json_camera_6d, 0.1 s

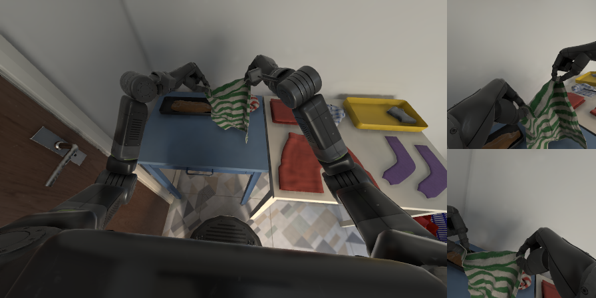R 82 -240 518, -40 2 92, 3 -100 4, 0, tips 13 41 123, 18 50 123, 6 45 63, -10 43 56, -22 41 51. L -62 -222 534, 63 20 75, -28 96 -3, 0, tips 15 -38 125, 17 -52 126, 6 -45 63, -10 -43 56, -22 -42 51. Base. Head 5 55. Camera 1373, 0 -54 -84
{"right": {"position": [0.082, -0.240, 0.518], "rotation": [-0.915, -0.046, -0.400, 0.032, -0.999, 0.041], "gripper": 0.000, "thumb": [0.013, 0.041, 0.123], "index": [0.018, 0.050, 0.123], "middle": [0.006, 0.045, 0.063], "ring": [-0.010, 0.043, 0.056], "little": [-0.022, 0.041, 0.051]}, "left": {"position": [-0.062, -0.222, 0.534], "rotation": [0.728, 0.190, -0.659, -0.276, 0.961, -0.028], "gripper": 0.000, "thumb": [0.015, -0.038, 0.125], "index": [0.017, -0.052, 0.126], "middle": [0.006, -0.045, 0.063], "ring": [-0.010, -0.043, 0.056], "little": [-0.022, -0.042, 0.051]}, "base": [0.000, 0.000, 0.000], "head": [0.087, 0.958]}

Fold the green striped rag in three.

{"right": {"position": [0.082, -0.240, 0.518], "rotation": [-0.910, -0.040, -0.413, 0.025, -0.999, 0.042], "gripper": 0.000, "thumb": [0.016, 0.053, 0.118], "index": [0.019, 0.041, 0.119], "middle": [0.006, 0.045, 0.063], "ring": [-0.010, 0.043, 0.056], "little": [-0.022, 0.042, 0.051]}, "left": {"position": [-0.063, -0.228, 0.532], "rotation": [0.738, 0.186, -0.649, -0.270, 0.962, -0.032], "gripper": 0.000, "thumb": [0.020, -0.077, 0.104], "index": [0.025, -0.015, 0.103], "middle": [0.006, -0.045, 0.063], "ring": [-0.010, -0.043, 0.056], "little": [-0.021, -0.041, 0.051]}, "base": [0.000, 0.000, 0.000], "head": [0.087, 0.957]}
